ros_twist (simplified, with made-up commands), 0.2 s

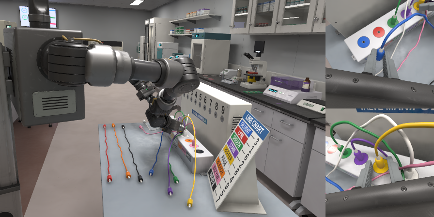R 665 7 94, 86 21 -46, 23 -97 0, 32. L 678 257 148, 37 -56 -74, -90 -41 -14, 15. Base. Camera -117 -952 519, 55 79 -25, 83 -56 5

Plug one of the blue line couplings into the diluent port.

right_twist: {linear: {x: 0.000, y: 0.000, z: 0.000}, angular: {x: 0.00, y: 0.00, z: 0.00}}
right_gripper: {position: 0.032}
left_twist: {linear: {x: 0.089, y: -0.005, z: 0.051}, angular: {x: -0.63, y: -0.11, z: 0.29}}
left_gripper: {position: 0.000}
cmd_vel: {linear: {x: 0.000, y: 0.000}, angular: {z: 0.00}}
